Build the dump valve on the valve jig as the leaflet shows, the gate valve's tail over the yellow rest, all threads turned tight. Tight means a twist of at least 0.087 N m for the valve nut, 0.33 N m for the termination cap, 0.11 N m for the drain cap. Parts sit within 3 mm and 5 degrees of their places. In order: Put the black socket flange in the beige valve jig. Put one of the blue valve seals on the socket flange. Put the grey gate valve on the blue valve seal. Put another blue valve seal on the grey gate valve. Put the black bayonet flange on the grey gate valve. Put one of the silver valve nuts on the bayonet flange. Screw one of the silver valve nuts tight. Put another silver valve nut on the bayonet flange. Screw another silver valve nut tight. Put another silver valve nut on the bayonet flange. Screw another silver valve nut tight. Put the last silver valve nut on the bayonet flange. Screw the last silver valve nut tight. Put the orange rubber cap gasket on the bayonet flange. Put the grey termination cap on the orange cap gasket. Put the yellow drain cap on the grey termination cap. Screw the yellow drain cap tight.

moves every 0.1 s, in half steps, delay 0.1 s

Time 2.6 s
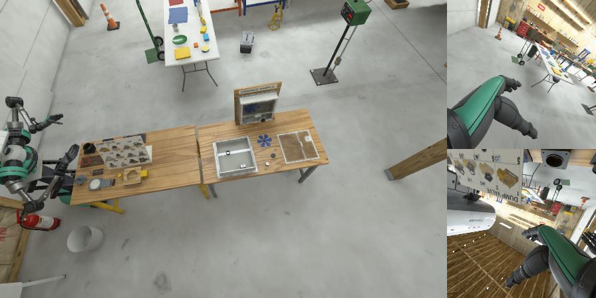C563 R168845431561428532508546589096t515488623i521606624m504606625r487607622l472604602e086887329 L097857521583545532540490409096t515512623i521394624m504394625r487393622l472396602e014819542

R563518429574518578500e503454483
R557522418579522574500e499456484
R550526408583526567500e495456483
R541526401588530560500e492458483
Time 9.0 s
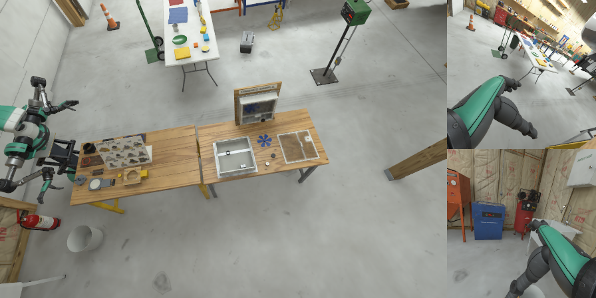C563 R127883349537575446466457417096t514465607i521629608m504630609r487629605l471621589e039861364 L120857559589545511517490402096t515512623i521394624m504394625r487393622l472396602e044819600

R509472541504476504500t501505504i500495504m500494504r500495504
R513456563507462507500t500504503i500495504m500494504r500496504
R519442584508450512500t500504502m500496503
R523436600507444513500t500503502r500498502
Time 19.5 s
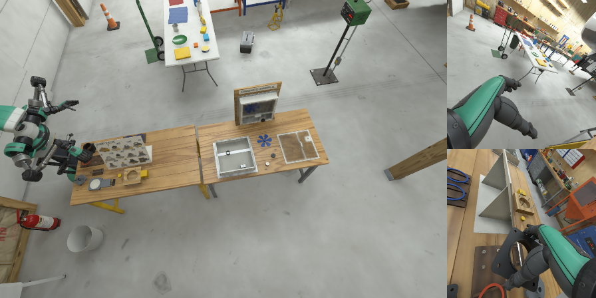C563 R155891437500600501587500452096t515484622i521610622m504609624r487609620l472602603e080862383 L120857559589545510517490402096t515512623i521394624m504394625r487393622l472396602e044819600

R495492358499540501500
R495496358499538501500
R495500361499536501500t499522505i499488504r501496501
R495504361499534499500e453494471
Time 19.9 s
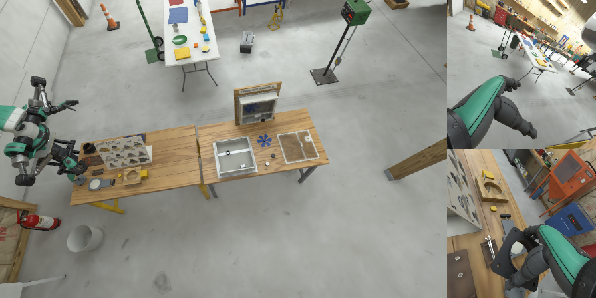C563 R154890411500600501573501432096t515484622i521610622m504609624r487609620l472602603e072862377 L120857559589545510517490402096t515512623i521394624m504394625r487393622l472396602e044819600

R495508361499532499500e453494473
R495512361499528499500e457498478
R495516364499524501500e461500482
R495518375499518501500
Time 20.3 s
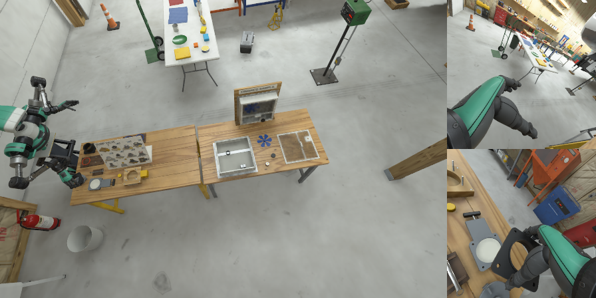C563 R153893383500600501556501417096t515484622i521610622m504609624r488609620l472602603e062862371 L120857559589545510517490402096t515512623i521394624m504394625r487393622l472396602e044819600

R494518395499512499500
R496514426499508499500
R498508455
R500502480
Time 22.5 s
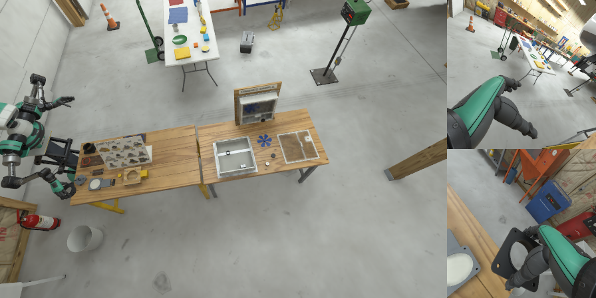C563 R152880362501600500549500413096t515484622i521610622m504609624r488609620l472602603e057850370 L119841559589544511517490402096t515512623i521394624m504394625r487393622l472396602e046812603

R500460500e501466504 L500460500e500470500
R500462500e501468504 L500464500e501472501
R500458500e501466504 L501458501e501470501
R500456500e501464504 L501456501e501468501
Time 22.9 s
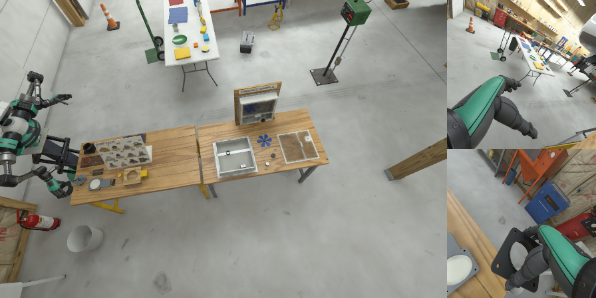C563 R152873361501600500549500413096t515484622i521609623m504609624r487609620l472602603e057845371 L119834559589544511517490402096t515512623i521394624m504394625r487393622l472396602e046808603

R499456501e503464506 L500456500e501468501
R499460501e501464504 L500460500e501468501
R500460500e503466506 L500460500e501470501
R500460500e504468507 L500460500e503474503
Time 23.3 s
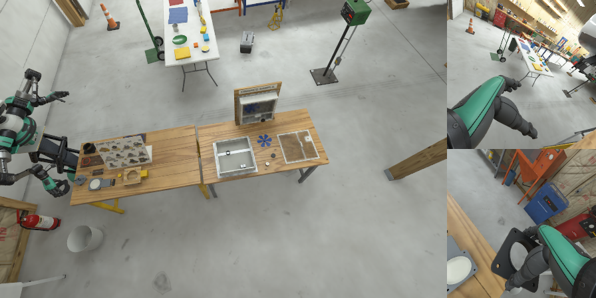C563 R152864362501600500549500413096t515484622i521609623m504609624r487609620l472602603e057838372 L119825559589544511517490402096t515512623i521394624m504394625r487393622l472396602e046801603

R500460500e504470507 L500462500500500503500e504474502
R501466501e503472506 L501468501e504470502
R500478500e503480506 L501480501e501474501
Re501496504
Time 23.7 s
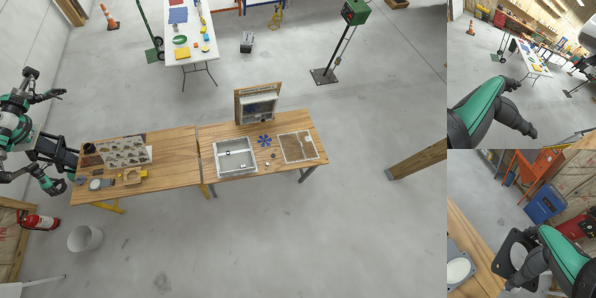C563 R153856361501600500549500413096t515484622i521609623m504609624r487609620l472602603e058831373 L120817559589545511517490402096t515512623i521394624m504394625r487393622l472396602e047795603

R499500501501500501500 L500500500
hold
hold
R500496500
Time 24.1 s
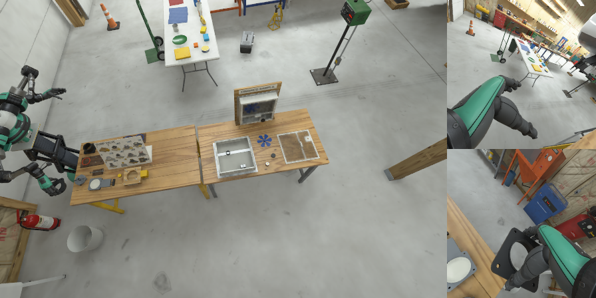C563 R153855362500600501549501413096t515484622i521609623m504609624r487609620l472602603e058831374 L120817559589545511517490402096t515512623i521394624m504394625r487393622l472396602e047793603

Rt499521505m500494501r501497501 B500501500
B502506498
Ri500489504 B506516496
B511527492
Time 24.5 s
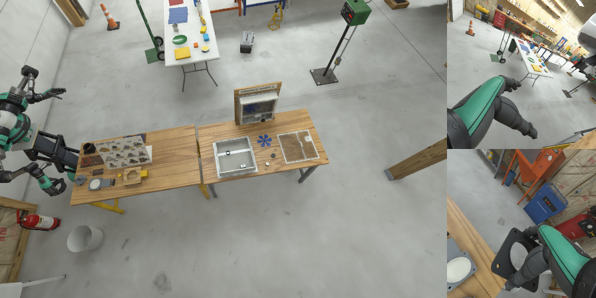C563 R152856362500600501549501413096t515484622i521610623m504609624r487609620l472602603e058831376 L120816559589545511516491402096t515512623i521394624m504394625r487393622l472396602e049793606

B515537489
B519546487
B521554485
B523560483
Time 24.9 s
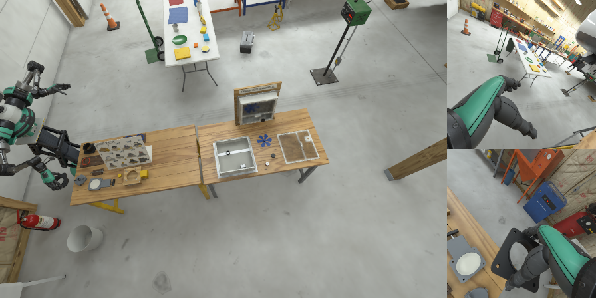C563 R153855375500600501546501411096t515484622i521609623m504609624r488609620l472602603e059831388 L127816573589545508514490401096t515512623i521394624m504394625r487393622l472396602e055793618

B525562482
B526563482
B525562483
B523559484
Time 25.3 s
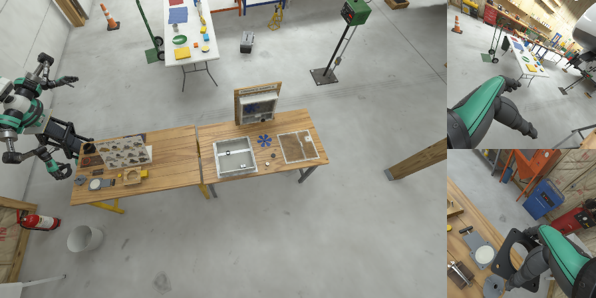C563 R154855395500600501541501409096t515484622i521609623m504609624r488609620l472602603e061831412 L139816595589545503508490401096t515512623i521394624m504394625r487393622l472396602e069793642

B521552485
B518545487
R496500493500500500500 B514535490
B509525493
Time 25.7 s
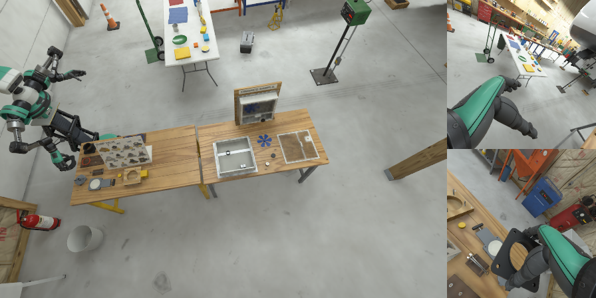C563 R157855412500600500538500407096t515484622i521609623m504609624r488609620l472602603e064831433 L149817612589545499504490401096t515512623i521394624m504394625r487393622l472396602e082793662

B505513496
B503505498
B503501499
B506502499
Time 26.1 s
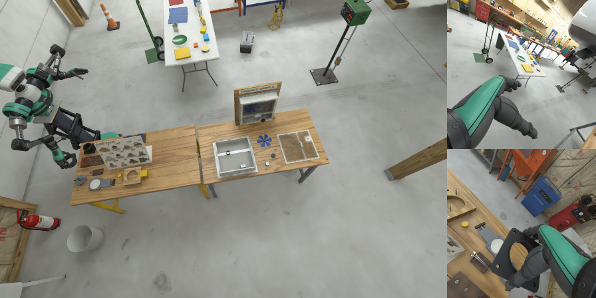C563 R157855415500600500537500407096t515484622i521609623m504609624r488609620l472602603e065831440 L152816615589545498503490401096t515512623i521394624m504394625r487393622l472396602e086793668

Ri500490503r500496501 B510503498
B514505497
B517506496
B521507495
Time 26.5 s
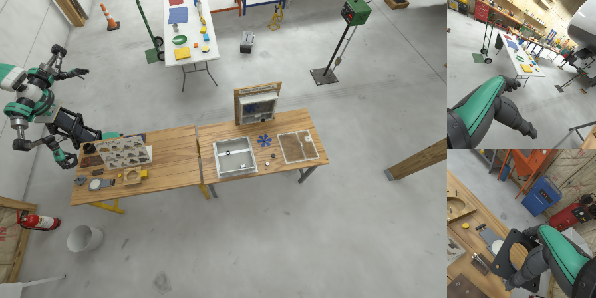C563 R161855416500600500536500407096t515483621i521608623m504608625r488608620l472602603e070831441 L158816616589545498502490401096t515512623i521394624m504394625r487393622l472396602e093793670

B524508494
B526509493
B529509492
B532511492
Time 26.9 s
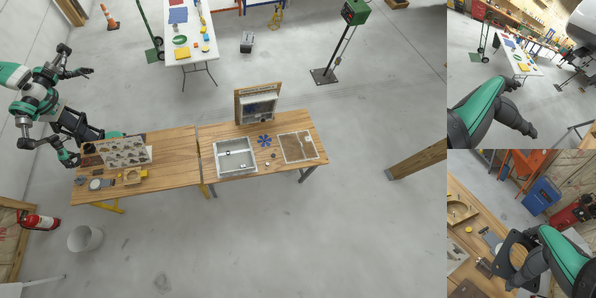C563 R168855416500600501534500406096t514483621i521608623m504608625r488608621l472602603e076831443 L168816616589545496501490400096t515512623i521394624m504394625r487393622l472396602e102793672

B534512492
B536513491
B539513490
B541514490
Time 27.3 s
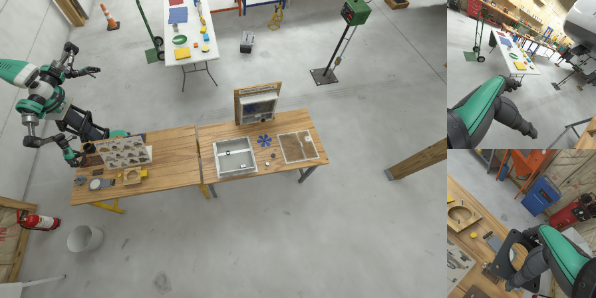C563 R179855418500600500532500405096t514483621i521608623m504608625r488608621l472602603e087831447 L184816618589545494498490401096t515512623i521394624m504394625r487393622l472396602e119793674

B542515489
Rt500522505i499492502m501495500 B544515489
B545515489
B545515489
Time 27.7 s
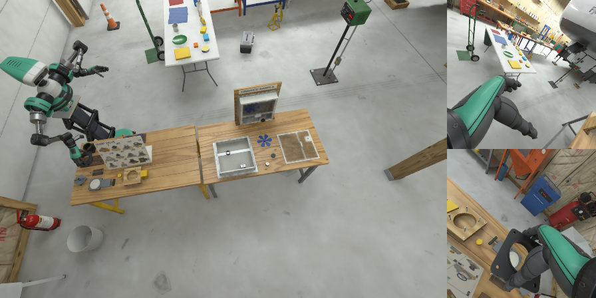C563 R194855419500600500529500404096t514483621i521608623m504608624r488608621l472602603e105831452 L206816619589545491495490401096t515512623i521394624m504394625r487393622l472396602e146793678

B545516488
B546516488
B547516488
B546516489
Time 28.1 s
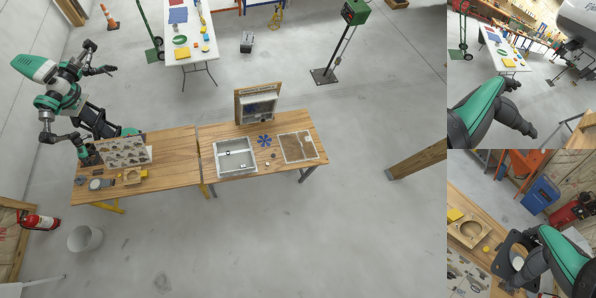C563 R207855419500600500526500403096t514483621i521608623m504608624r487608621l472602603e116831455 L225816619589545488492490401096t515512623i521394624m504394625r487393622l472396602e163793680

B545516489
B544515489
B544515489
B542515490
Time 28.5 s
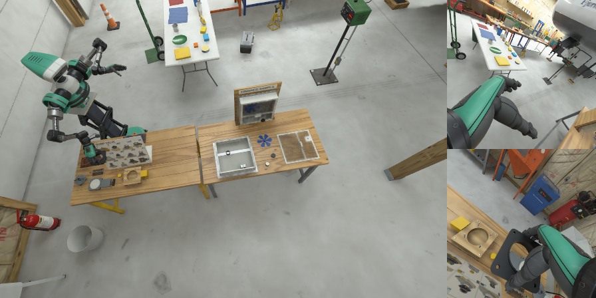C563 R221855420500600500522500403096t514483621i521608623m504608624r487608621l472602603e132831458 L246816619588545485489490401096t515512623i521394624m504394625r487393622l472396602e186793681

B540514490
B538513490
Rt501523505i499493502 B537512491
B534512491
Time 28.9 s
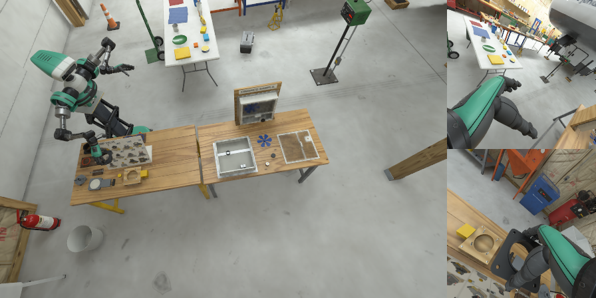C563 R234855420500600500520500402096t514483621i521608623m504608624r487608621l472602603e146831461 L264816618588545483486490402096t515512623i521394624m504394625r487393622l472396602e206793682

B532511492
B529510493
B526509494
B523508494
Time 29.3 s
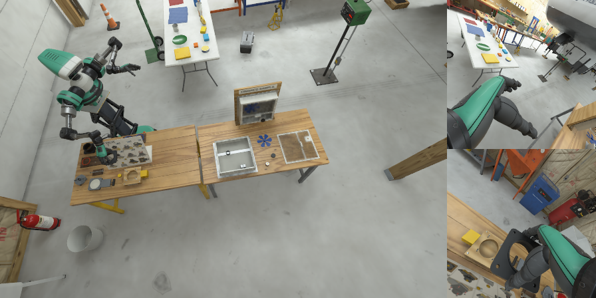C563 R245855420500600500517500401096t515483621i521608623m504608624r487608621l472602603e159831463 L280816617587545481483490402096t515512623i521394624m504394625r487393622l472396602e226793683

B520507495
B516506496
B513505497
B510503497
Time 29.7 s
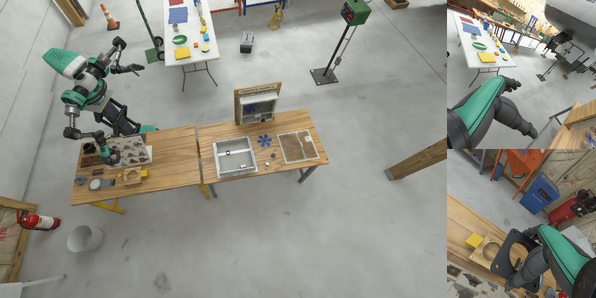C563 R250855419500600500516500401096t515483621i521609623m504608624r487608621l472602603e164831463 L287816616587545480482490402096t515512623i521394624m504394625r487393622l472396602e233793683

B506502498
hold
hold
Rt499523505i500493502m500495501
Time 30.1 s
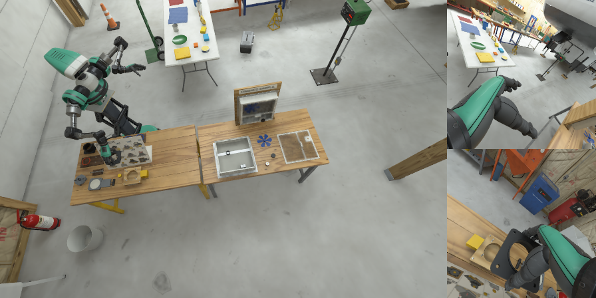C563 R251855419500600500516500401096t515483621i521609623m504608624r487608621l472602603e167831464 L290816616587545479482490402096t515512623i521394624m504394625r487393622l472396602e237793683

hold
hold
hold
hold
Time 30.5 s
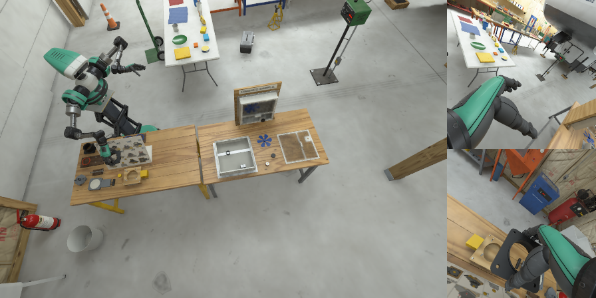C563 R251855419500600500516500401096t515483621i521609623m504608624r487608621l472602603e167831464 L289816616587545479482490402096t515512623i521394624m504394625r487393622l472396602e237793682

Re493480496
Re489468494
Re489466494
Re493468496
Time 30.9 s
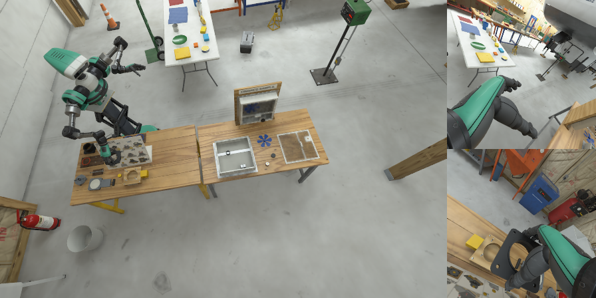C563 R251855419500600500516500401096t515483621i521608623m504608624r487608621l472602603e165828463 L289816616587545479482490402096t515512623i521394624m504394625r487393622l472396602e237793682

Re494474497
Re497476497
Rt498523505i500494502r501496502e497476497
Re497476497
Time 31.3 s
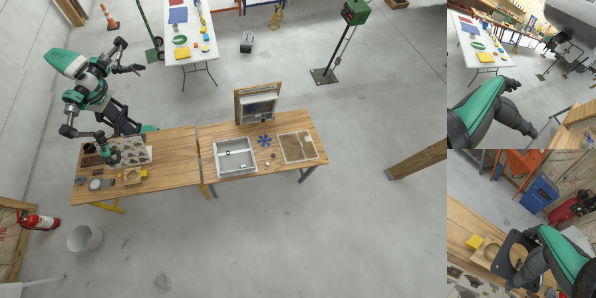C563 R251855419500600500516500401096t515483621i521609623m504608624r487608621l472602603e164822462 L289816616587545479482490402096t515512623i521394624m504394625r487393622l472396602e237793683

Re494476497
Rr500493502
Re497480500 Le500500500
Re497476503
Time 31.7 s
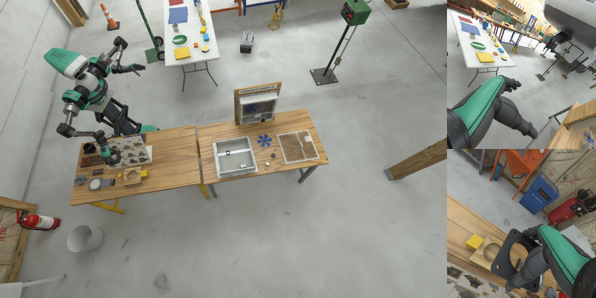C563 R251855419500600500516500401096t514483621i521608623m504608624r488608621l472602603e163818462 L289816616587545479482490402096t515512623i521394624m504394625r487393622l472396602e237793682

Re499474501 Le500500500
R501498501e497478503
Rt501523506e500478503
Re500476503
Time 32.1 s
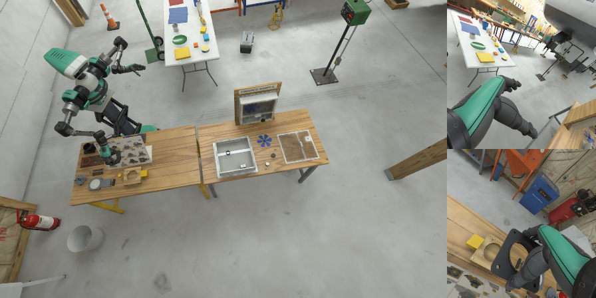C563 R251855419500600500516500401096t514483621i521608623m504608624r487608621l472602603e163813462 L289816616587545479482490402096t515512623i521394624m504394625r487393622l472396602e237793683

hold
Re497486503
hold
hold
